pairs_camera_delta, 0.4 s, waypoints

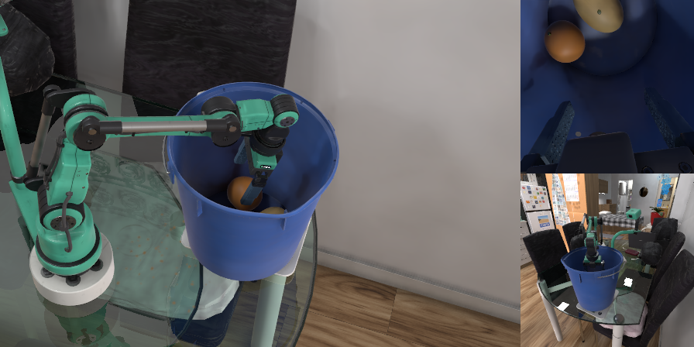R -27 8 1369, -35 58 73, 14 81 -58, 76. Camera 1275, 8 -61 -79

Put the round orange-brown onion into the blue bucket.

position x=-3 y=-55 z=-75 rotation rx=+0.5 ry=+7.1 rz=-6.0
